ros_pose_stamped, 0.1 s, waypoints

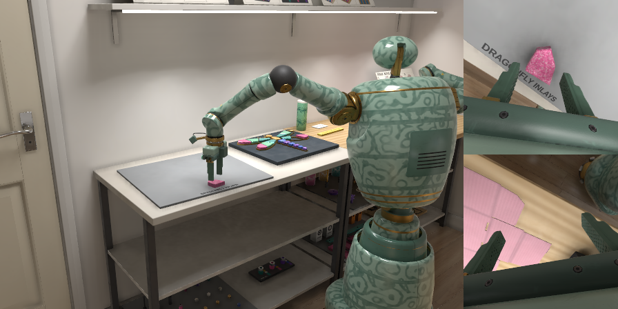R 399 -401 152, 0 0 -100, -87 49 0, 110. L 159 715 55, 0 0 -100, 74 -67 0, 58. Base. Camera -1265 1078 638, 91 -27 -32, -29 -96 0
right_pose: {position: {x: 0.3989, y: -0.4010, z: 0.1524}, orientation: {x: -0.505, y: 0.863, z: 0.000, w: 0.002}}
right_gripper: {position: 0.1100}
left_pose: {position: {x: 0.1595, y: 0.7146, z: 0.0546}, orientation: {x: -0.913, y: -0.407, z: 0.001, w: 0.000}}
left_gripper: {position: 0.0584}
base: {forward: 0.0000, left: 0.0000, turn_left: 0.000}

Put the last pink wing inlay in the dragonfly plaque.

right_pose: {position: {x: 0.3992, y: -0.4009, z: 0.1521}, orientation: {x: -0.509, y: 0.860, z: 0.005, w: 0.004}}
left_pose: {position: {x: 0.1589, y: 0.7150, z: 0.0461}, orientation: {x: -0.916, y: -0.402, z: 0.000, w: 0.004}}
base: {forward: 0.0001, left: -0.0007, turn_left: 0.000}
